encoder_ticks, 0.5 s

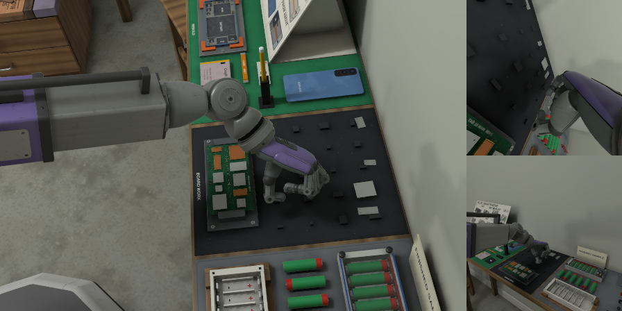R joints 0 74 148 -46 -51 24, 733 -116 41, -16 -53 -83, 97 -23 -5, 17, tips 17 22 104, 17 73 105, 7 36 87, -8 32 78, -18 32 70. Torso joints 698. Base. Camera 553 -608 908, 10 58 -81, 95 -30 -10
2046,2889,148,1526,1467,2317,17,17,22,104,17,73,105,7,36,87,-8,32,78,-18,32,70,698,0,0,2048

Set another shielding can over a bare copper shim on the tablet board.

2071,2897,241,1461,1486,2339,17,17,23,104,17,73,105,7,37,87,-9,32,77,-18,32,70,698,0,0,2048
